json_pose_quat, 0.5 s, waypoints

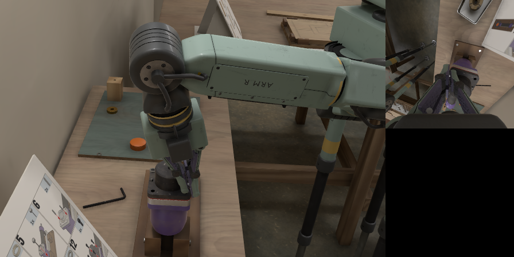R 674 203 199, -27 -13 -95, 95 -16 -25, 1. Camera 898 758 666, -32 -79 -52, -94 34 6
{"arm": {"position": [0.674, 0.203, 0.199], "rotation": [0.042, -0.746, -0.648, 0.147], "gripper": 0.001}}

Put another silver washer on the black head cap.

{"arm": {"position": [0.674, 0.203, 0.188], "rotation": [0.042, -0.746, -0.649, 0.147], "gripper": 0.016}}
